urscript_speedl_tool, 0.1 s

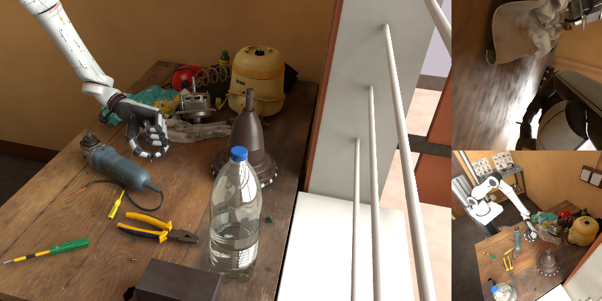R -195 730 1019, 25 46 -85, 94 10 33, 0, tips 25 55 155, 26 75 157, 9 62 95, -14 59 85, -30 57 77. Base. Camera 1511, 2 56 83, 100 -3 0

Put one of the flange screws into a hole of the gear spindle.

speedl(in_tool([0.011, 0.001, 0.007, 0.00, 0.00, 0.00]), a=5)
rq_move(255)
set_thumb([0.000, 0.000, 0.000])
set_index([0.000, 0.000, 0.000])
set_middle([0.000, 0.000, 0.000])
set_ring([0.000, 0.000, 0.000])
set_little([0.000, 0.000, 0.000])
set_base([0.000, 0.000, 0.00])
